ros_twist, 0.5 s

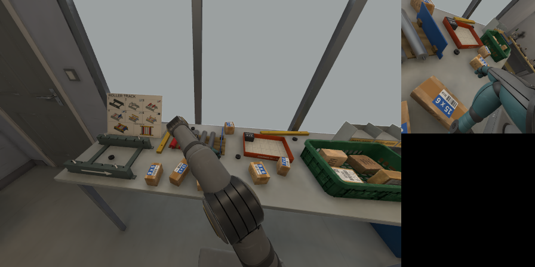R 449 212 981, -1 7 -100, 25 -97 -7, 81, tips 12 -31 89, 18 110 89, 3 111 90. Base. Camera 26 170 1444, 80 10 -60, 12 -99 0

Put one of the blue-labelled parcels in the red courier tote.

twist: {linear: {x: 0.001, y: 0.000, z: -0.004}, angular: {x: -0.06, y: 0.00, z: -0.03}}
gripper: {position: 0.081}
thumb: {thumb_x: 0.000, thumb_y: 0.000, thumb_z: 0.000}
index: {index_x: 0.000, index_y: 0.000, index_z: 0.000}
middle: {middle_x: 0.000, middle_y: 0.000, middle_z: 0.000}
cmd_vel: {linear: {x: 0.000, y: 0.000}, angular: {z: 0.000}}
